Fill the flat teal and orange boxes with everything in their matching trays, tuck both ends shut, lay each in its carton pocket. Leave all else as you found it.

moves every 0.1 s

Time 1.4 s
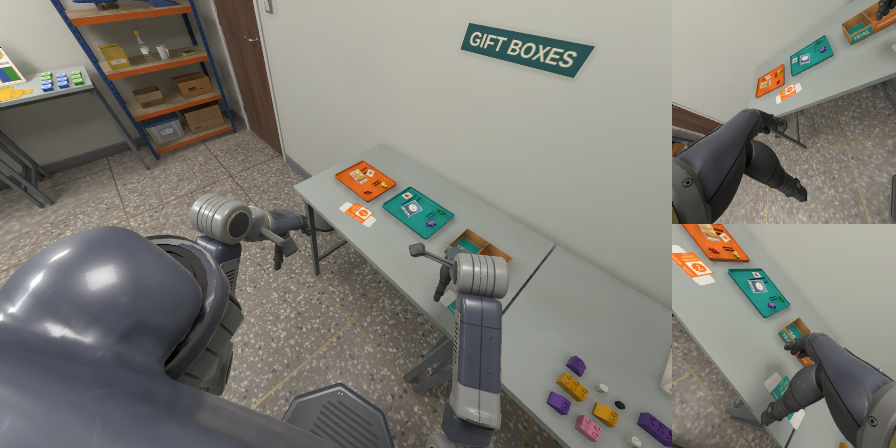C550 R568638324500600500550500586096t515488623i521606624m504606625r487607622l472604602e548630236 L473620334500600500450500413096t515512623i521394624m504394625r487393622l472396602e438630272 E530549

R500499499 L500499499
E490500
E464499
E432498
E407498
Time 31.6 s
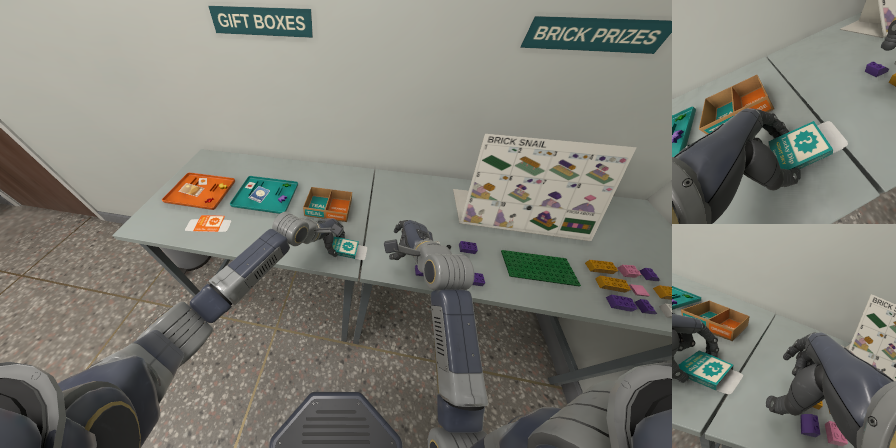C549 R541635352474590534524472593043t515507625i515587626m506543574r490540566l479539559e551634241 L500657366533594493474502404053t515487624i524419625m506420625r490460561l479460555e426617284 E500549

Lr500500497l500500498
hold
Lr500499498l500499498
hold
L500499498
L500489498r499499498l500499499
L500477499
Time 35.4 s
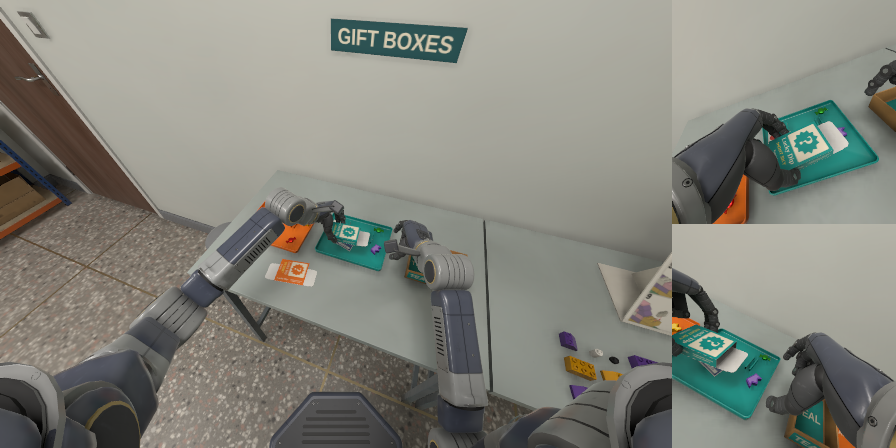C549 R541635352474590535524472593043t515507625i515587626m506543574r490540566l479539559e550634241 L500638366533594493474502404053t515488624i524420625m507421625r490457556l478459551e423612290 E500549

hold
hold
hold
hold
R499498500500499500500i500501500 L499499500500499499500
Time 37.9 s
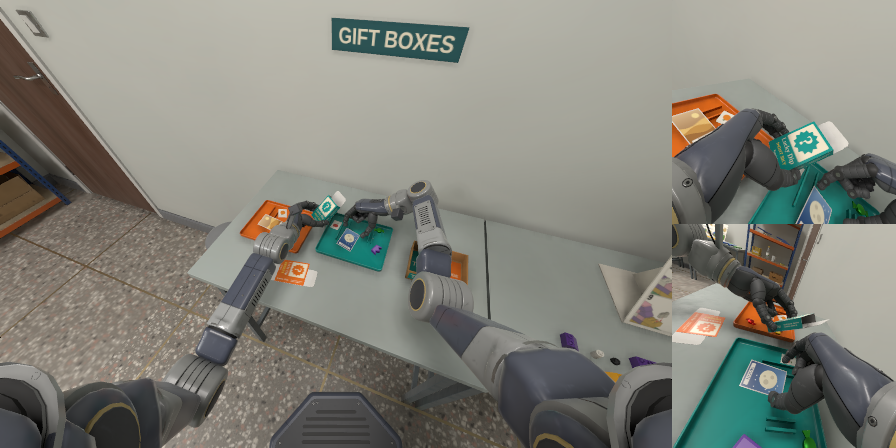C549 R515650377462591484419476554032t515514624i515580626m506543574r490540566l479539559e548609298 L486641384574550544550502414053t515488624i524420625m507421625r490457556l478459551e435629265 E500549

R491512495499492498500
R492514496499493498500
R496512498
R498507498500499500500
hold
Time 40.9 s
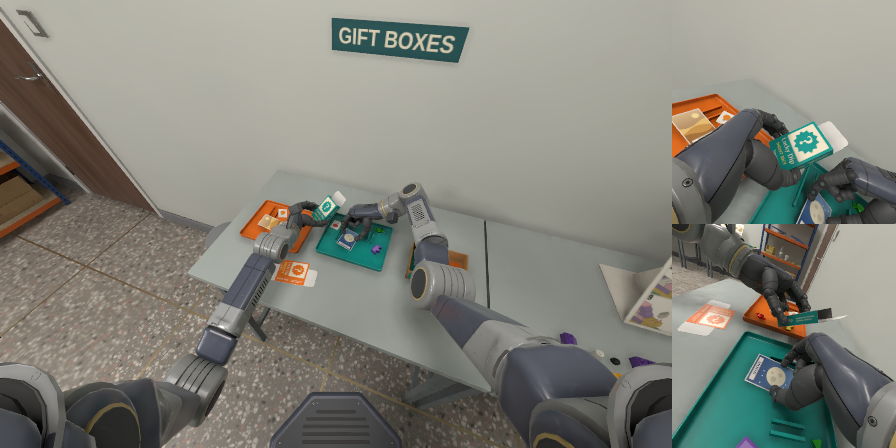C549 R512655376466592480414479546019t516522624i515571625m506543569r490540561l478540556e549604301 L486641384574550544550502414053t516488624i523420626m507421625r490457556l478459551e435629265 E500549

hold
R500499498
R500497498
R501495498
R502492498
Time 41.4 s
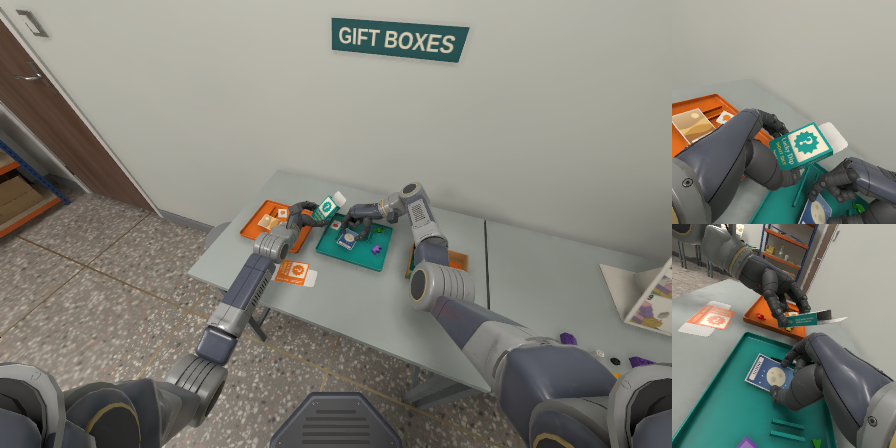C549 R512655375466592480414479546019t516522624i515570625m506543569r490540561l478540556e549605301 L486641384574550544550502414052t515488624i523420626m507421625r490457556l478459551e435629265 E500549

R502490497
R501489497
R501490498
hold
hold
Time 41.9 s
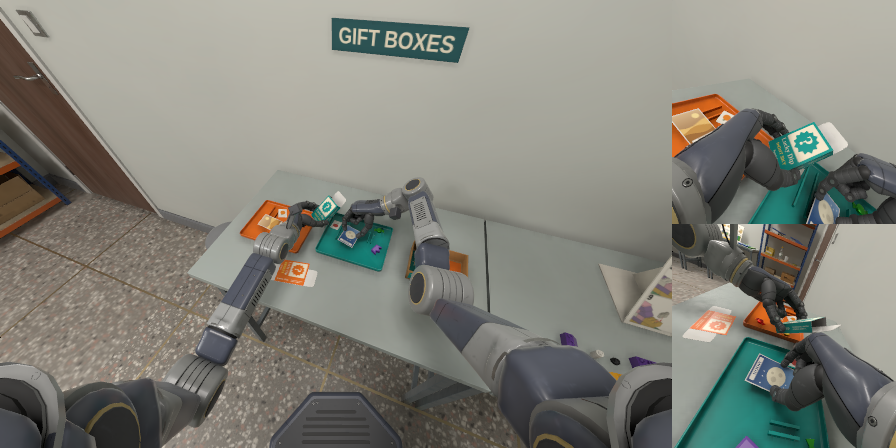C549 R513650375466592480414479546019t516522624i515570625m506543569r490540561l478540556e548606300 L486641384574550544550502414052t515488624i523420626m507421625r490457556l478459551e435629265 E500549

hold
R504482502502503498500
R507465505505507495500
R508454510508510491500 L500499499
R507451517509513488500
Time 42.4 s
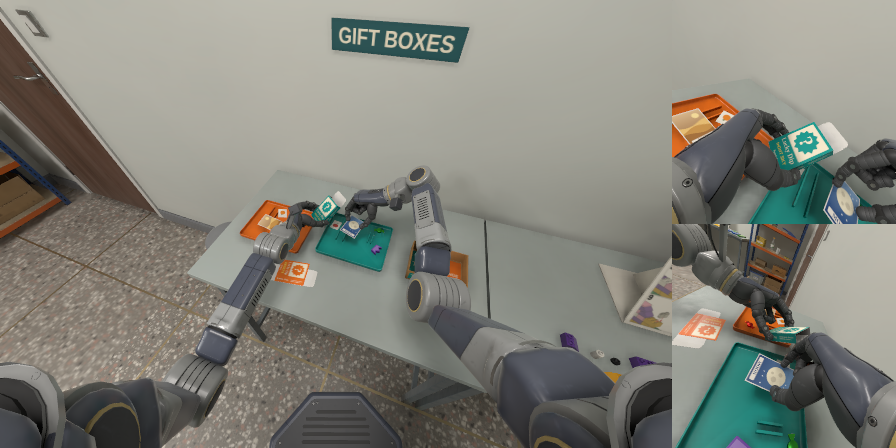C549 R515638378472595489417482553019t516522624i515570625m506543569r490540561l478540556e547609298 L486641384574550544550502414052t515488624i523420626m507421625r490457556l478459551e435629265 E500549

R505453522510516485500
R501460524510517484500
R496467523509516483500
R491474522509516483500
R485483519508517482500
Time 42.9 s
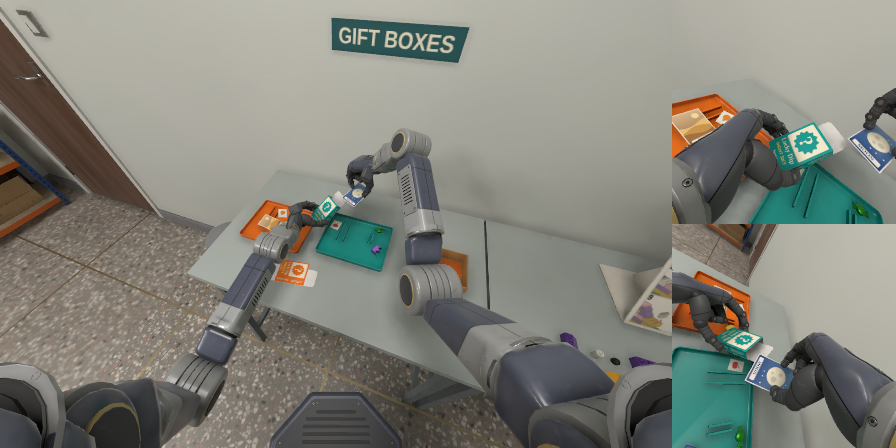C549 R516618392501599510433493574019t516522624i515570625m506543569r490540561l478540556e542604301 L486641384574550544550502414052t515488624i523420626m507421625r490457556l478459551e435629265 E500549

R481491515507517483500
R480502507505514485500
R482510501504510489500
R489509499502505494500
hold
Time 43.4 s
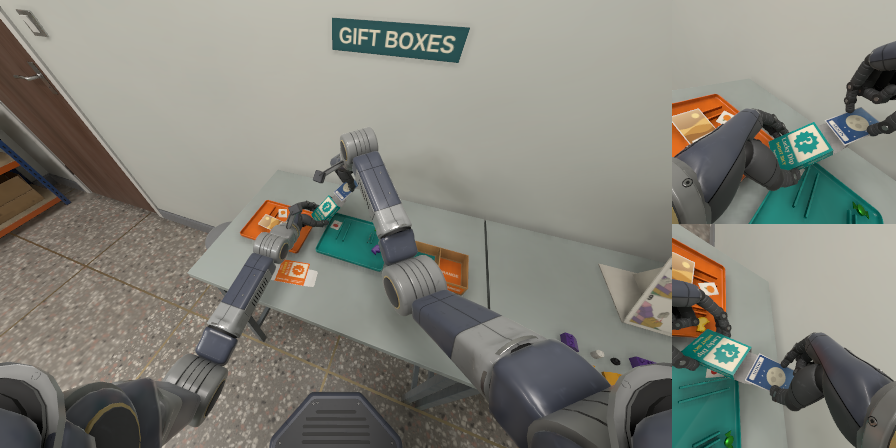C549 R508619396527595515450500587019t516522624i515570625m506543569r490540561l478540556e535601301 L486641384574550544550502414052t515488624i523420626m507421625r490457556l478459551e436629265 E500549

hold
hold
hold
hold
R501499498
hold
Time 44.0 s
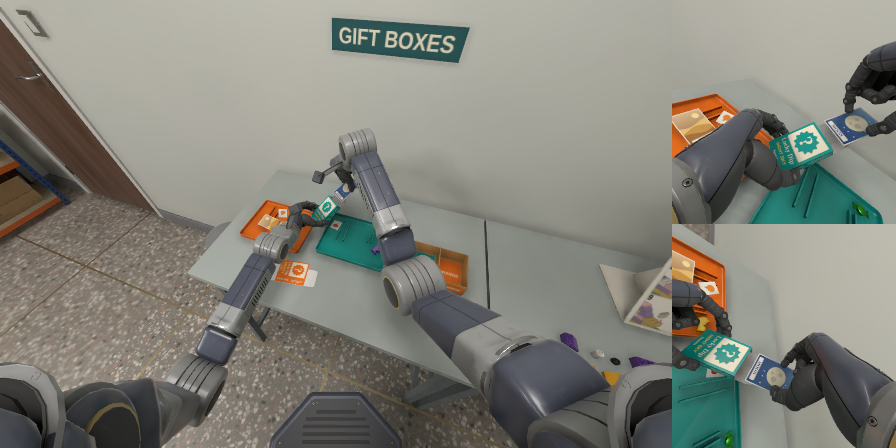C549 R508619396528595515450500587019t516522624i515570625m506543569r490540561l478540556e535601301 L486641384574550544550502414052t515488624i523420626m507421625r490457556l478459551e436629265 E500549

hold
hold
R498501495506498497500
R495503492510495495500
R493505492508496496500e498516487
R494504494504498498500
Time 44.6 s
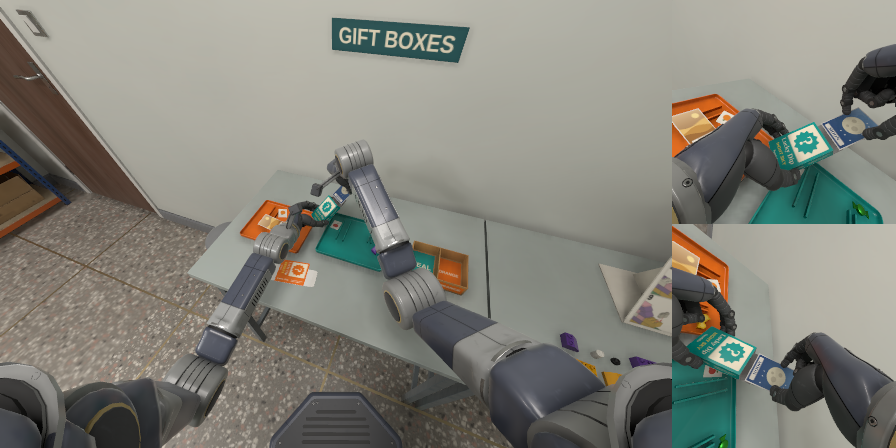C549 R506620395531591526446494584019t516522624i515570625m506543569r490540561l478540556e535607297 L486641384574550544550502413052t515488624i523420626m507421625r490457556l478459551e436629265 E500549

R495504495
R495505496
R493506495
R492507494
R491508493 Lt503489500i500503500
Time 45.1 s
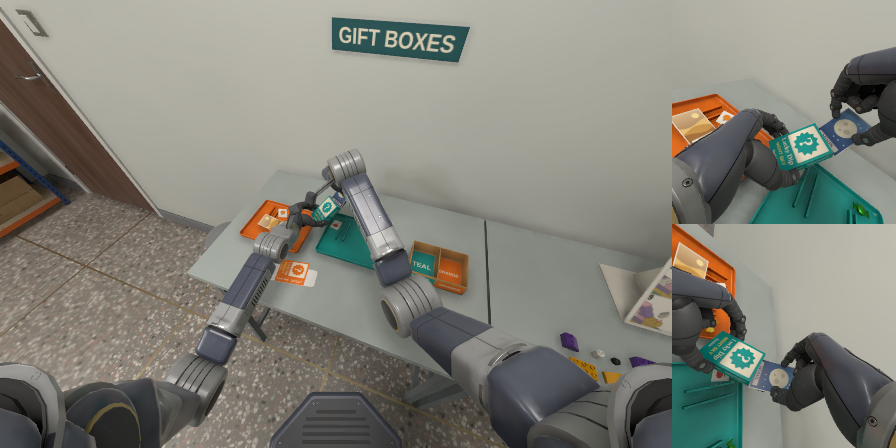C549 R503623392531591527445494584020t515522624i515571625m506543569r490540561l478540556e534609295 L486641384574550544550502413052t513488624i523420626m507421625r490457556l478459551e436629265 E500549

R491509493
R495505495t500502500i500497500m500501499r500501499l501500499
R499501498t500501501i500499501m500500505r500500505l501499504
Rt500503501i500498501
Rt500503500i500497500m500500505
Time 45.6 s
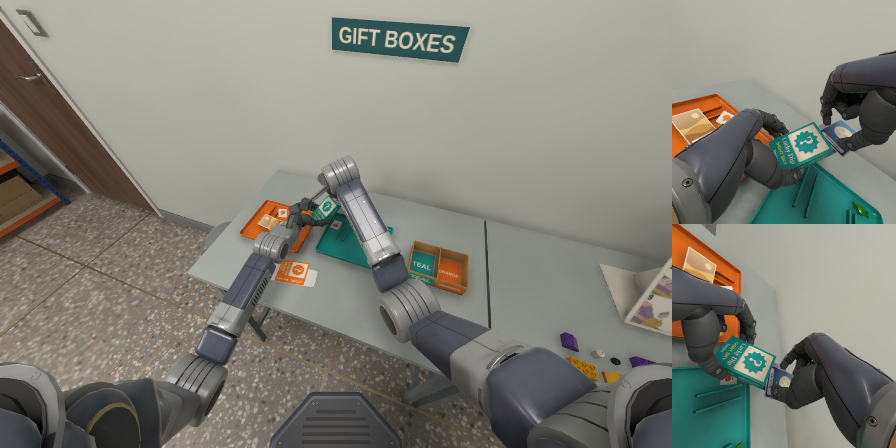C549 R500626391532591527445494584015t515525624i515567626m506543573r490540565l479539559e533610293 L486641384574550544550502414053t516488625i523420626m507421625r490457556l478459551e436629265 E500549

Lt499489499
hold
R501501499501499501500t500502500i500497500
R502503500503497502500t500503499i500496499m500500497r500500498l500500498
R503505501t500503499r500500497l500500497
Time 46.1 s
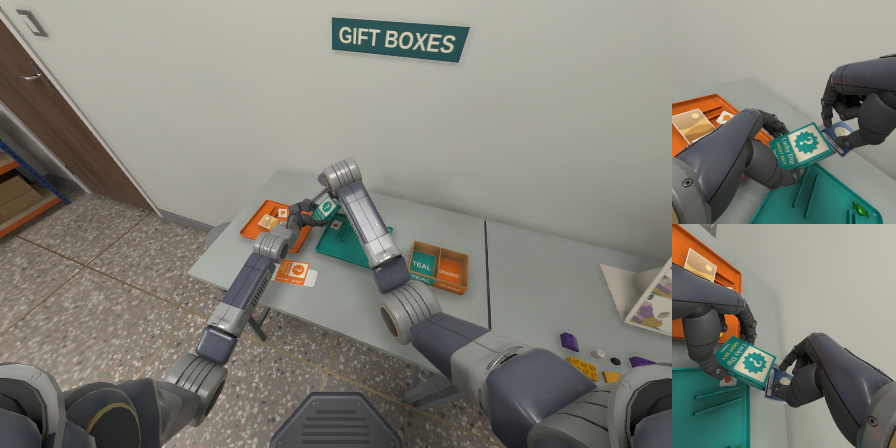C549 R500627391530591529444492582009t516529624i516562625m506543574r490540566l479539559e534611292 L486641384574550544550502414053t515488625i523420626m507421625r490457556l478459551e436629265 E500549

R503505502502499501500t499500500i499502500m500500501r500500501l500500501
R502504501r500500502l500500502
hold
hold
hold
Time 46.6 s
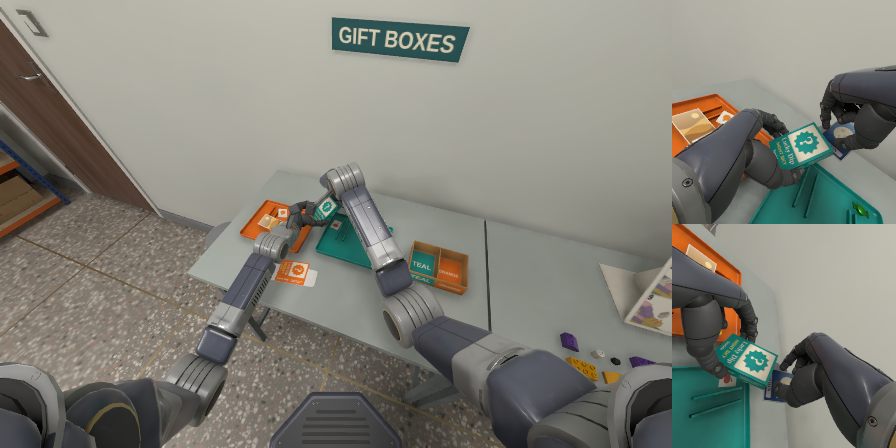C549 R501629392529591531443490582009t515529624i515564625m506543575r490540566l479539560e535612292 L486641384574550544550502414053t515488625i523420626m507421625r490457556l478459551e436629265 E500549

R501501500
R501503502
R500502504
R498500504
R497499504
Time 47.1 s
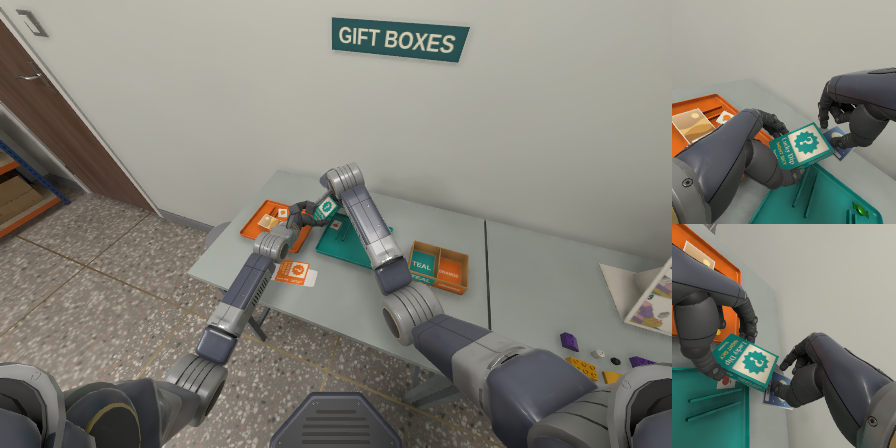C549 R501630394529591531443490582009t515529624i515564625m506543575r490540566l479539560e535611293 L486641384574550544550502414053t515488625i523420626m507421625r490457556l478459551e436629265 E500549

R497499504
hold
R500499500
hold
hold
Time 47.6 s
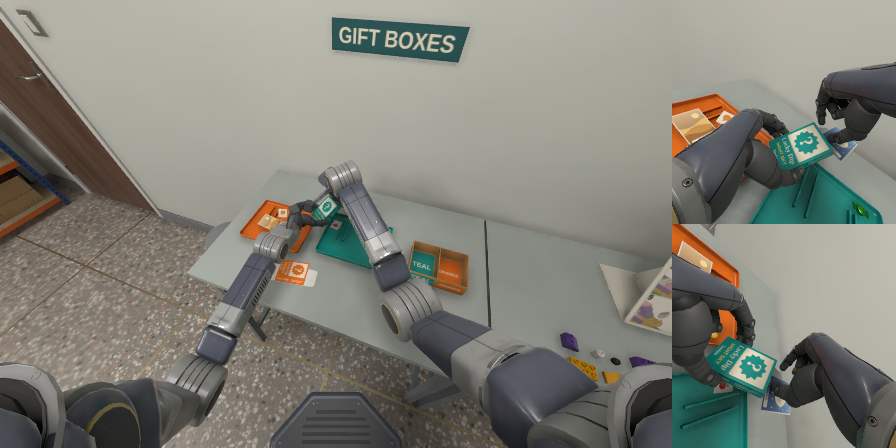C549 R500629395529591531443490582009t515529624i515564625m506543575r490540566l479539560e534610294 L486641384574550544550502414053t515488625i523420626m507421625r490457556l478459551e436629265 E500549

hold
hold
hold
hold
hold
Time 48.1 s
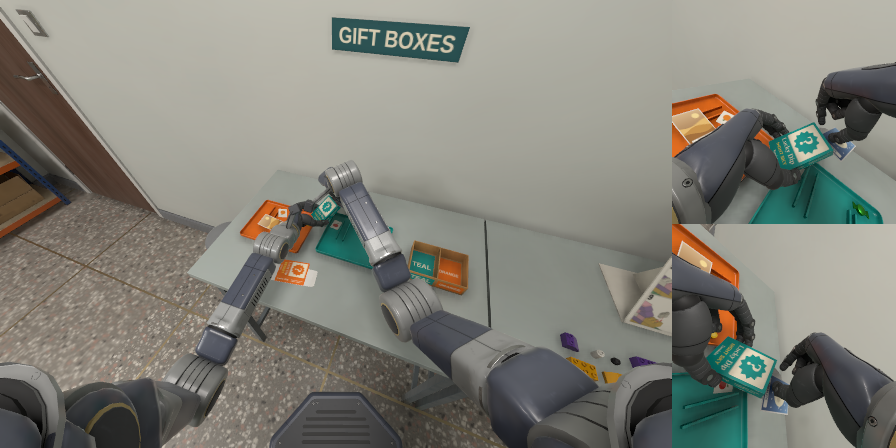C549 R500629395529591531443490582009t515529624i515564625m506543575r490540566l479539560e534610294 L486641384574550544550502414053t515488625i523420626m507421625r490457556l478459551e436629265 E500549

hold
hold
hold
hold
hold
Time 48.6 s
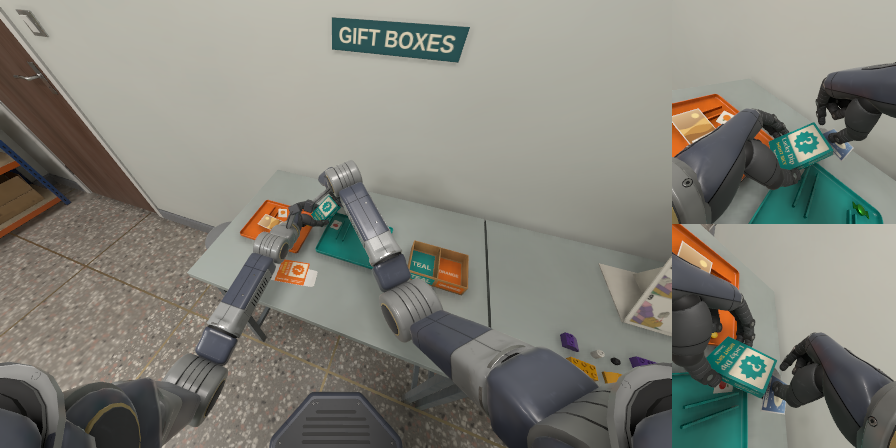C549 R500629395529591531443490582009t515529624i515564625m506543575r490540566l479539560e534610294 L486641384574550544550502414053t515488625i523420626m507421625r490457556l478459551e436629265 E500549

hold
hold
hold
hold
hold
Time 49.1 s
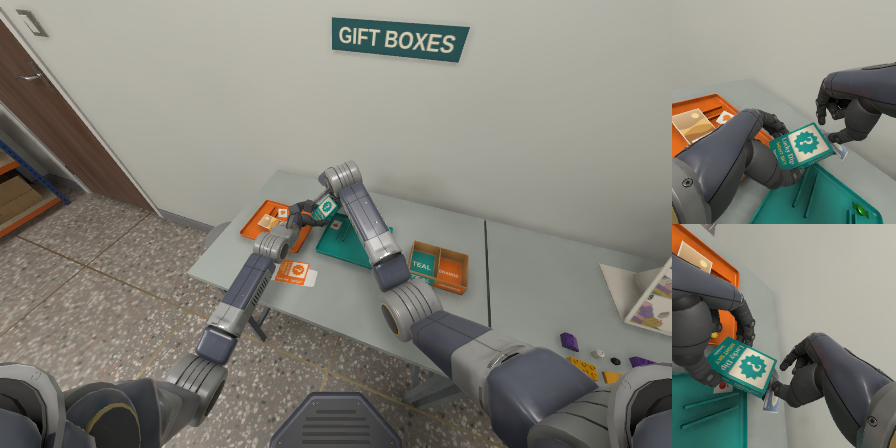C549 R500629395529591531443490582009t515529624i515564625m506543575r490540566l479539560e534610294 L486641384574550544550502414053t515488625i523420626m507421625r490457556l478459551e436629265 E500549

hold
hold
hold
hold
hold
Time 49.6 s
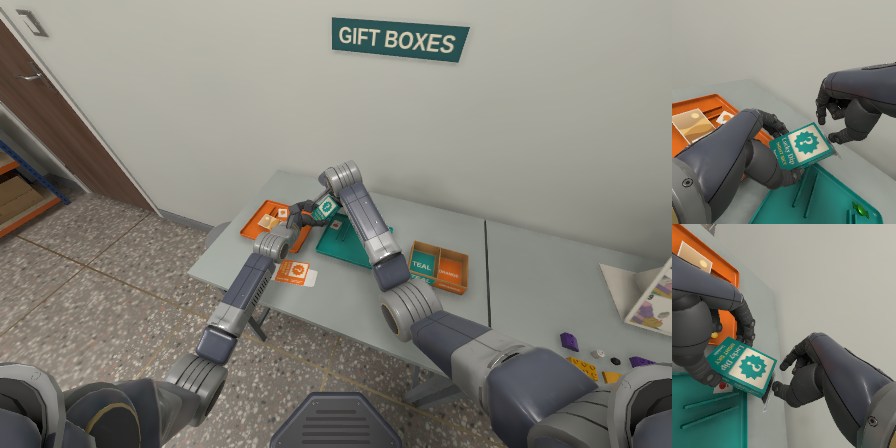C549 R500629395529591531443490582009t515529624i515564625m506543575r490540566l479539560e534610294 L486641384574550544550502414053t515488625i523420626m507421625r490457556l478459551e436629265 E500549

hold
hold
hold
hold
hold
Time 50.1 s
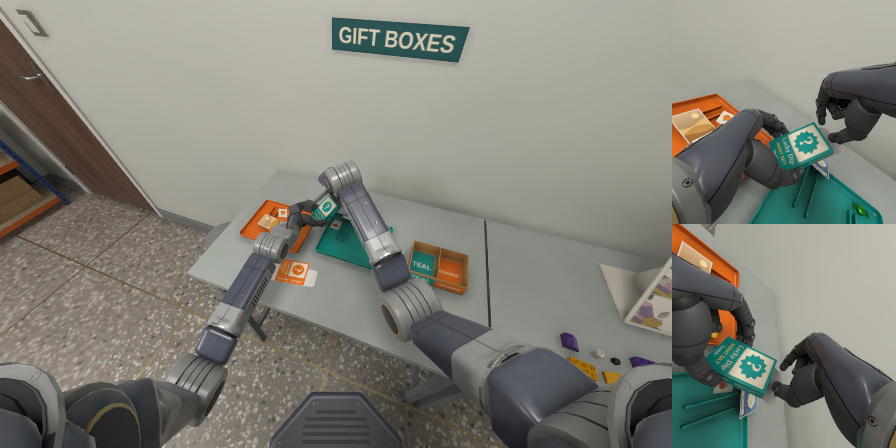C549 R500629395529591531443490582009t515529624i515564625m506543575r490540566l479539560e534610294 L486641384574550544550502414053t515488625i523420626m507421625r490457556l478459551e436629265 E500549

hold
R499491498t500496500i500504500
R499483496t500487500i500513500
R502477494t500485500i500515500
R507475493
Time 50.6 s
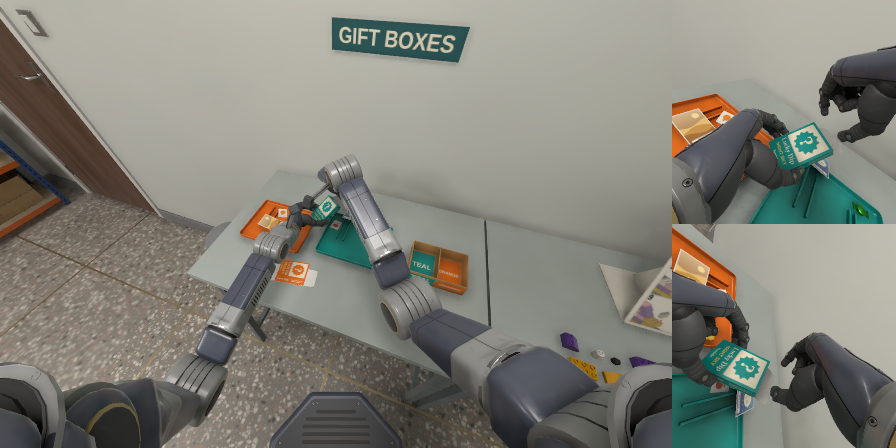C549 R500624394529591531443490582025t515519624i515575625m506543575r490540566l479539560e534609294 L486641384574550544550502414053t515488625i523420626m507421625r490457556l478459551e436629265 E500549

R511473492
R511475492
R507485495
R503495498
R501499499
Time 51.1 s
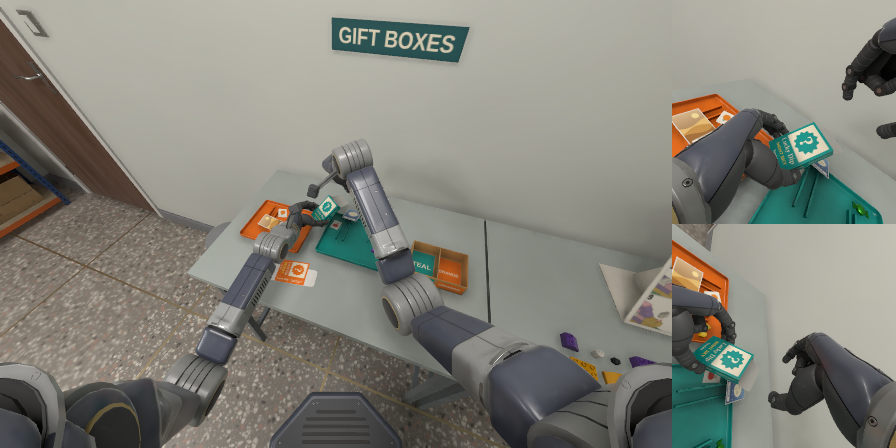C549 R503614392529591531443490582033t515514624i515580625m506543575r490540566l479539560e535608296 L486641384574550544550502414053t515488625i523420626m507421625r490457556l478459551e436629265 E500549

hold
hold
B502505502
B506514504
B511524507
B515533510
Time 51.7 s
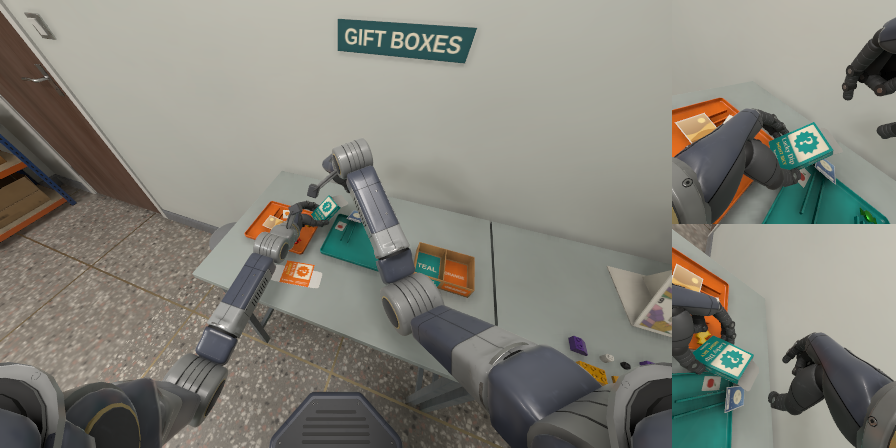C549 R503614392528591531443490582033t515514624i515580625m506543575r490540566l479539560e533608297 L485641385574551544550503414053t515488625i523420626m507421625r490457556l478459551e434629266 E500549

B518541514
B520548516
B523554517
B525558518
B526561519
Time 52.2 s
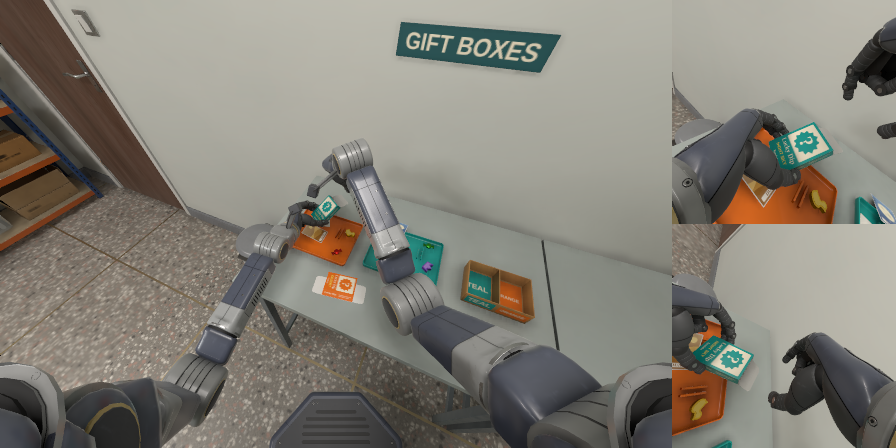C549 R503614392528591531443490582033t515514624i515580625m506543575r490540566l479539560e534608296 L486641384574550544550502414053t515488625i523420626m507421625r490457556l478459551e435629265 E500549

B526562520
B526561520
Lm499506499 B525559519
B523556517
B521550516
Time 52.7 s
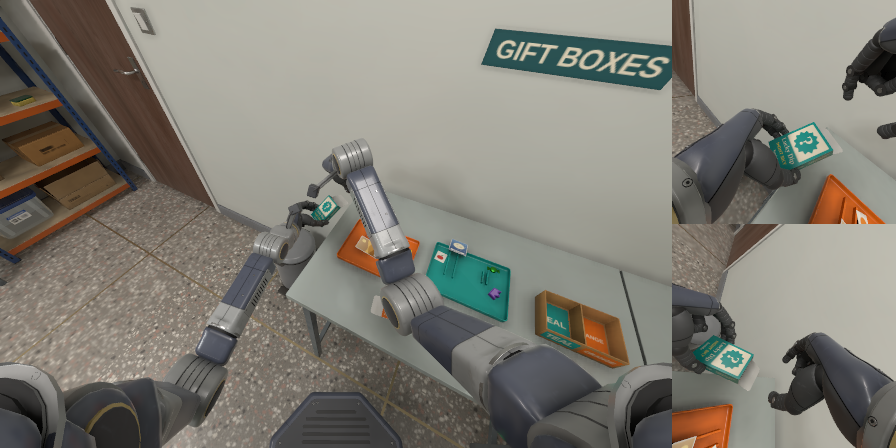C549 R504614391529591531443490582033t515514624i515580625m506543575r490540566l479539560e535608295 L486641384574550544550502413053t515488625i523420626m506421625r490457556l478459551e436629264 E500549

B519543514
B516536512
B512527509
B507517506
B503508502
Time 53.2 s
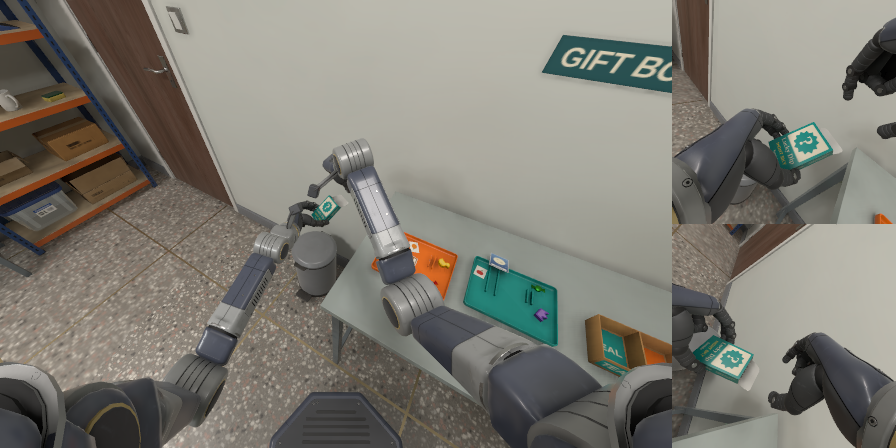C549 R504614391529591531443490582033t515514624i515580625m506543575r490540566l479539560e536608295 L487641384574550544550502413053t515488625i523420626m506420625r490457556l478459551e437629264 E500549

hold
hold
hold
hold
hold
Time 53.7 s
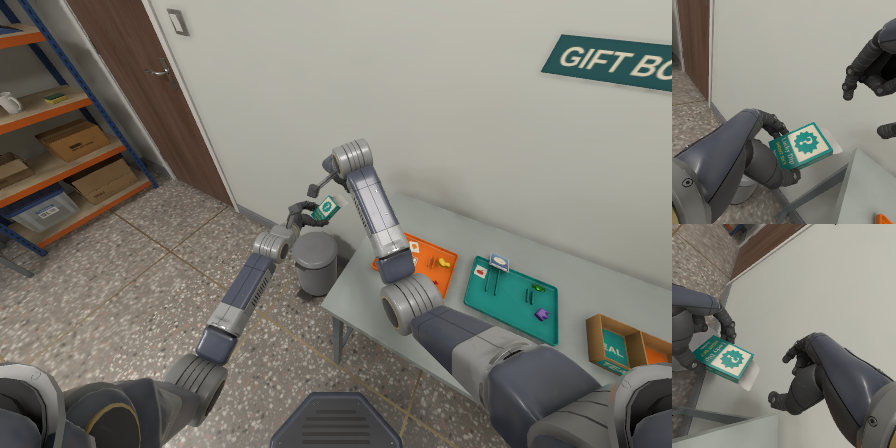C549 R503614392529591531443490582033t515514624i515580625m506543575r490540566l479539560e534608296 L486641384574550544550502414053t515488625i523420626m506420625r490457556l478459551e435629265 E500549

hold
hold
hold
hold
R506500498499509501500
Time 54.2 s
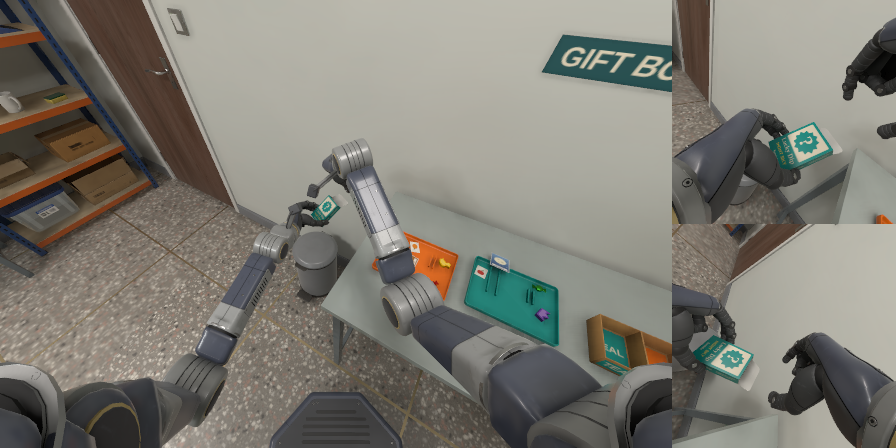C549 R503614392529591531443490582033t515514624i515580625m506543575r490540566l479539560e535608296 L486641384574550544550502414053t515488625i523420626m506420625r490457556l478459551e435629265 E500549

R513501496498518502500
R523502492498524503500
R533504489498528504500
R542506487498530504500
R547507486498530504500
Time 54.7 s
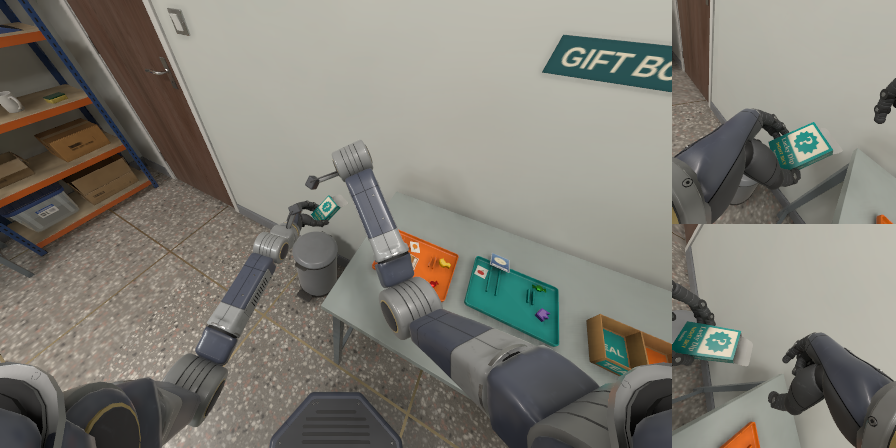C549 R518616387533594513485491599033t515514624i515580625m506543575r490540566l479539560e534610294 L486641384574550544550502414053t515488625i523420626m506420625r490457556l478459551e436629265 E500549

R549508484498530504500
R551509483499530504500
R554509483500530504500
R555509483500530504500
R555510482500530504500
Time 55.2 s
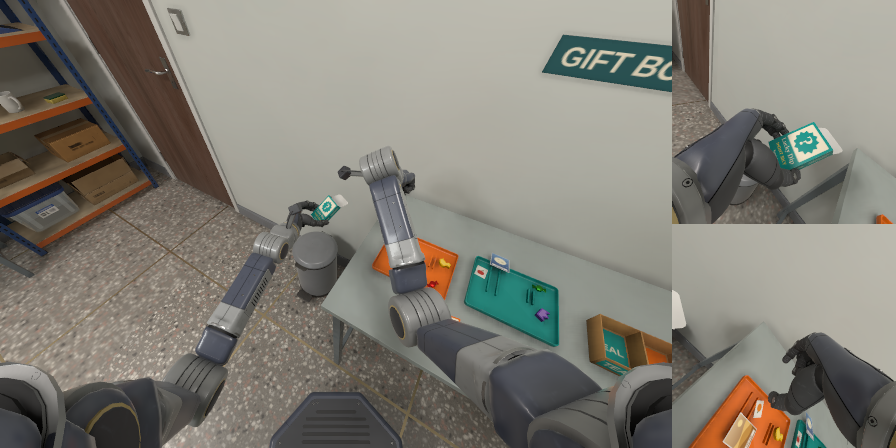C549 R546622378526596495541494591033t515514624i515580625m506543575r490540566l479539560e539614292 L486641384574550544550502413053t515488625i523420626m506420625r490457556l478459551e436629265 E500549

R556510482501530504500
R556510481502530504500
R556511481502529503500
R556512481502529503500
R555512481503530503500
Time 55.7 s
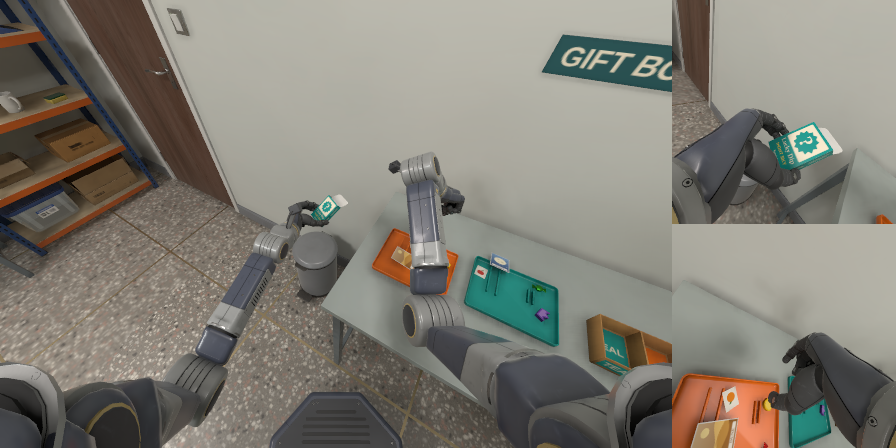C549 R576628368513598487584496554033t515514624i515580625m506543575r490540566l479539560e546615291 L486641384574550544550502414053t515488625i523420626m506420625r490457556l478459551e435629265 E500549

R554512481504530503500
R554513481504530502500
R553514481504529501500
R551514482504529501500
R549515482504530501500
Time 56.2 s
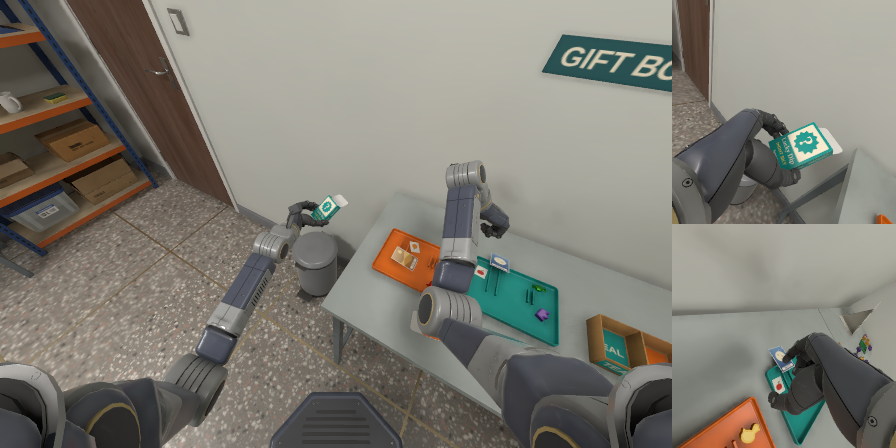C549 R604636358502599490600498501033t515514624i515580625m506543575r490540566l479539560e554614293 L486641384574550544550502414053t515488625i523420626m506420625r490457556l478459551e435629265 E500549

R546516483505530500500
R541518485505529499500
R535519486504528499500
R524517490504524499500
R513514494503518499500
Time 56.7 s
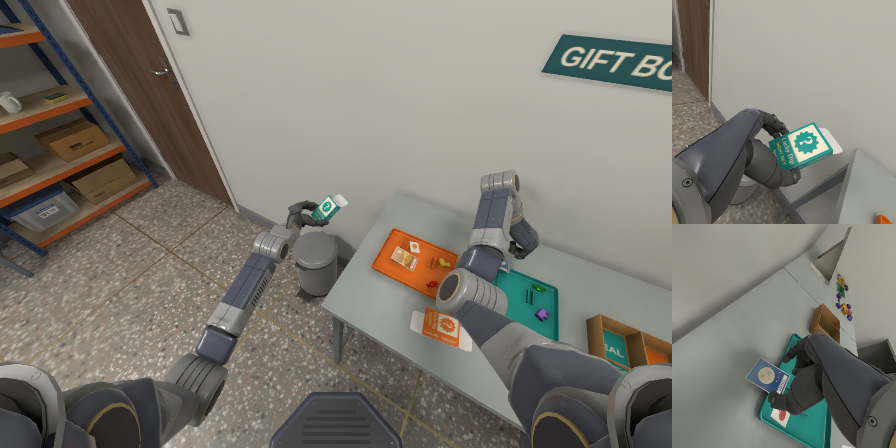C549 R625646351498600498587500450033t515514624i515580625m506543575r490540566l479539560e563607298 L486641384574550544550502414053t515488625i523420626m506420625r490457556l478459551e435629265 E500549

R504508497502510499500
hold
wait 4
R499499499
hold
hold
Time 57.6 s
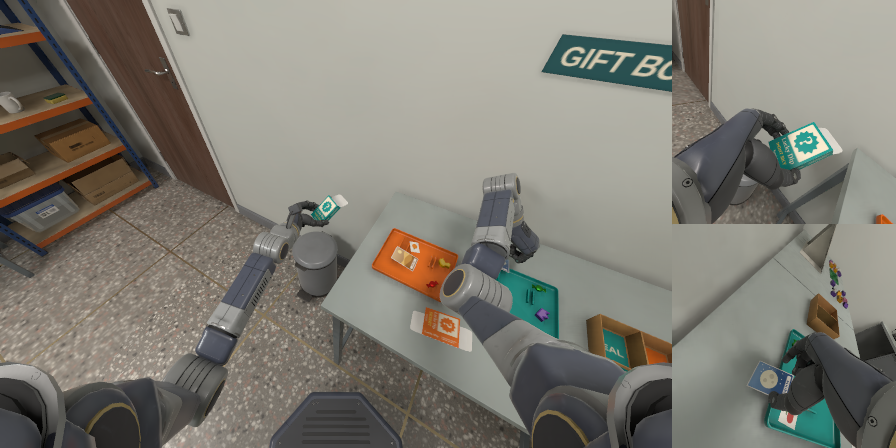C549 R626648351499600500582501443033t515514624i515580625m506543575r490540566l479539560e564606299 L486641384574550544550502414053t515488625i523420626m506420625r490457556l478459551e435629265 E500549

R499505500501500499500
R499512500
R498513499501500499500
R498511498501500499500
R498509497 Lt499489498m501506499
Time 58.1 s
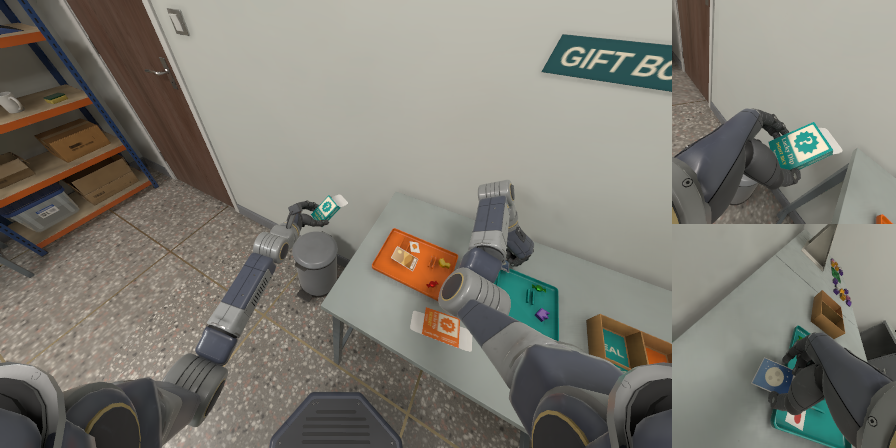C549 R626653351501600501582500443033t515514624i515580625m506543575r490540566l479539560e563608297 L486641384574550544550502414053t515488625i523420626m506420625r490457556l478459551e435629265 E500549

R498508497
hold
R499501498
hold
hold
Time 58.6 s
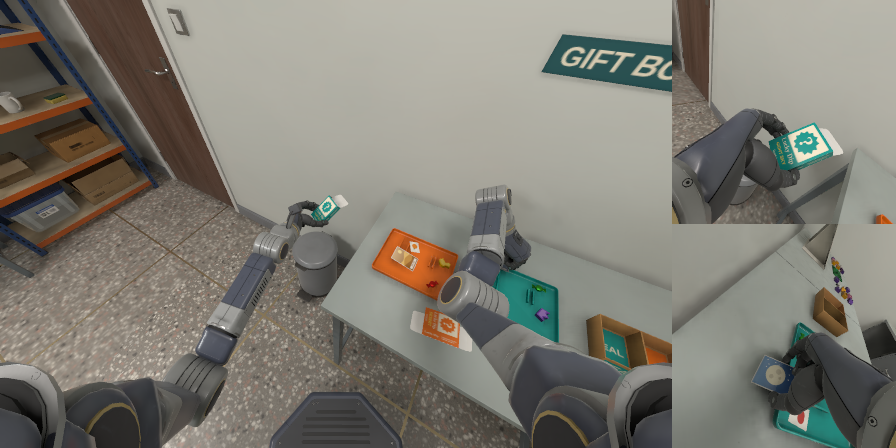C549 R625656351501600501582500443033t515514624i515580625m506543575r490540566l479539560e563609297 L486641384574550544550502414053t514488624i523420626m507420625r490457556l478459551e435629265 E500549

Rt500505500i500496500
Rt500513500i500488500
Rt500508500i500492500 Lt501489499
Rt500503500i500497500m500500499r500500499l500500499
Ri501497499m500500497r500500497l500500497
hold
